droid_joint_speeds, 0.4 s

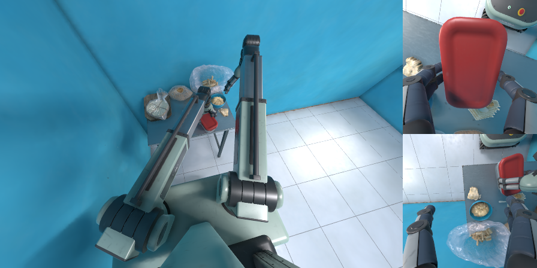R joints 20 104 178 0 -104 -110, 594 -373 1015, 0 0 -100, 0 100 0, 126, tips 0 -75 146, 12 74 147, -12 74 147. L joints -32 84 200 6 -82 -42, 566 -186 807, -2 -10 -99, -27 96 -9, 93, tips 0 57 145, 12 -53 147, -12 -53 147. Torso joints 608. Camera 26 -17 1562, 49 -12 -86, -23 -97 0

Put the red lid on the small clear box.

[0.00, 0.00, 0.000, 0.00, 0.00, 0.00, 0.00, 0.000, 0.000, 0.000, 0.000, 0.000, 0.000, 0.000, 0.000, 0.000, -0.04, -0.02, -0.008, -0.07, 0.08, 0.04, 0.38, 0.000, 0.000, 0.000, 0.000, 0.000, 0.000, 0.000, 0.000, 0.000, 0.000]
